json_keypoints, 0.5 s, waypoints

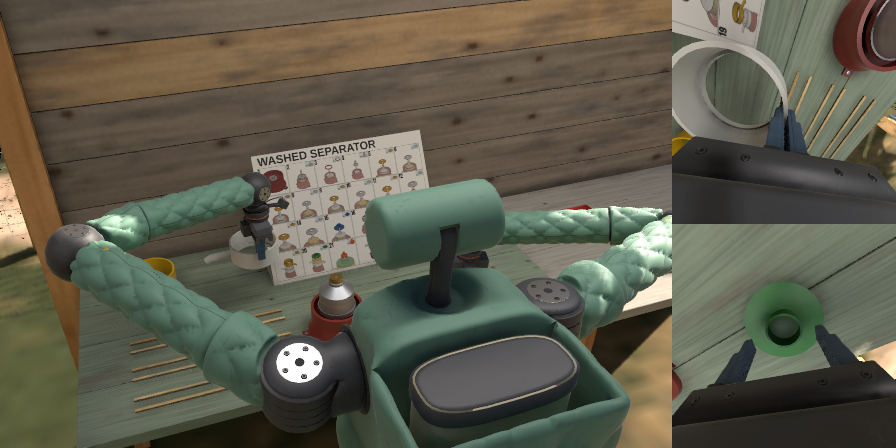R 561 -364 72, 1 0 -100, -30 -95 -1, 84. L 759 170 196, 0 0 -100, -100 -9 0, 3. Base. Camera -657 407 1199, 80 -26 -54, -32 -95 -2
{"right": {"points": [560.3, -364.9, 192.0, 576.6, -315.0, 72.3, 545.5, -413.9, 71.7]}, "left": {"points": [758.3, 169.8, 316.2, 747.0, 168.9, 196.1, 770.3, 171.0, 196.2]}, "base": [0.0, 0.0, 0.000]}

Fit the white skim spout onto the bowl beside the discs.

{"right": {"points": [560.2, -364.9, 192.1, 576.5, -314.9, 72.4, 545.4, -413.9, 71.8]}, "left": {"points": [615.3, 50.8, 375.3, 605.3, 49.7, 255.3, 625.1, 52.3, 255.3]}}
